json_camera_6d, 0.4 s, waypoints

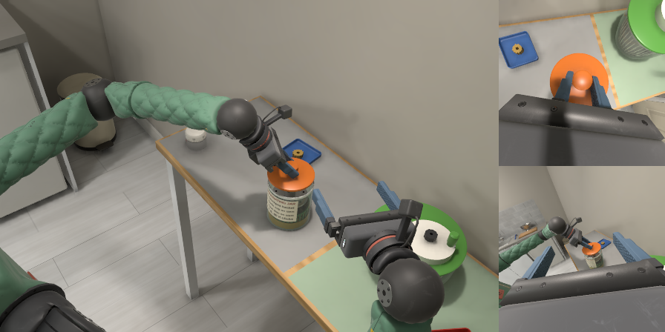R 173 47 834, -24 -60 76, 97 -10 22, 110. L 99 3 1173, 60 50 62, 18 67 -72, 32. Base. Camera 1837, 0 -73 -68
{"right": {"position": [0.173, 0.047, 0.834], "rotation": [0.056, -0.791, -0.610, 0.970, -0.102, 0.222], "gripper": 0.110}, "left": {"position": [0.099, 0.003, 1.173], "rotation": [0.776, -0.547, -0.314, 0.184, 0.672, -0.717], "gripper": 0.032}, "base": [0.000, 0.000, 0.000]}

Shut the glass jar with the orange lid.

{"right": {"position": [0.173, 0.047, 0.834], "rotation": [0.058, -0.791, -0.609, 0.970, -0.100, 0.223], "gripper": 0.110}, "left": {"position": [0.100, 0.004, 1.173], "rotation": [0.776, -0.548, -0.314, 0.184, 0.672, -0.718], "gripper": 0.000}, "base": [-0.001, 0.000, 0.000]}
